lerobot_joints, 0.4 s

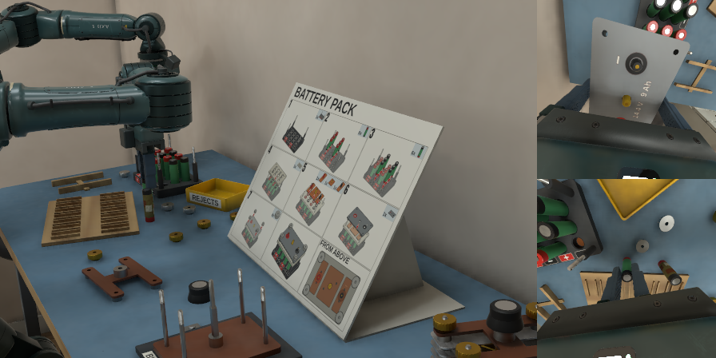R joints 87 17 -90 99 -93 89 83, 409 -5 58, -1 0 -100, -1 -100 0, 19. L joints 107 42 -109 79 -76 86 -57, 542 272 129, 0 0 -100, -100 2 0, 106. Torso joints 293. Base. Camera -33 -1374 485, 44 85 -29, 88 -48 -5
{"right_j1.pos": 86.9, "right_j2.pos": 16.9, "right_j3.pos": -90.4, "right_j4.pos": 99.5, "right_j5.pos": -92.6, "right_j6.pos": 89.1, "right_j7.pos": 83.1, "right_grip.pos": 17, "left_j1.pos": 107.4, "left_j2.pos": 42.5, "left_j3.pos": -108.8, "left_j4.pos": 79.1, "left_j5.pos": -76.1, "left_j6.pos": 85.7, "left_j7.pos": -56.8, "left_grip.pos": 96, "t1.pos": 293.2, "forward.pos": 0.0, "left.pos": 0.0, "turn_left.pos": 0.0}

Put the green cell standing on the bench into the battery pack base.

{"right_j1.pos": 87.4, "right_j2.pos": 16.9, "right_j3.pos": -90.1, "right_j4.pos": 99.7, "right_j5.pos": -92.3, "right_j6.pos": 89.6, "right_j7.pos": 83.2, "right_grip.pos": 0, "left_j1.pos": 107.5, "left_j2.pos": 42.5, "left_j3.pos": -108.7, "left_j4.pos": 79.2, "left_j5.pos": -76.1, "left_j6.pos": 85.8, "left_j7.pos": -56.7, "left_grip.pos": 87, "t1.pos": 293.4, "forward.pos": -0.1, "left.pos": 0.0, "turn_left.pos": 0.0}
